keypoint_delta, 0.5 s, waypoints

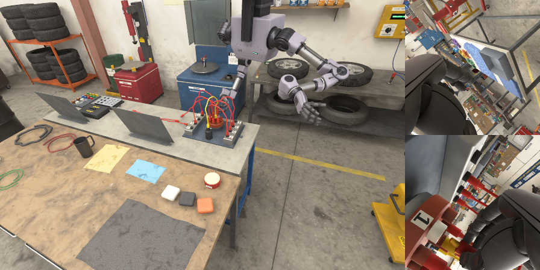R 58 884 1435, -71 11 -69, 70 6 -71, 10, tips 15 34 124, 22 60 125, 5 59 123, -12 44 56, -28 40 51. L 507 574 845, 85 18 -50, 53 -30 79, 96, tips 15 12 123, 26 -105 124, 5 -106 125, -16 -106 122, -40 -102 103. Base. Camera 1019, -5 61 79, 100 8 0

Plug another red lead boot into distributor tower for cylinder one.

R501516500506500493492499508t502524490i499487496m500491496r500500500l500500500 L500500500 B500500500
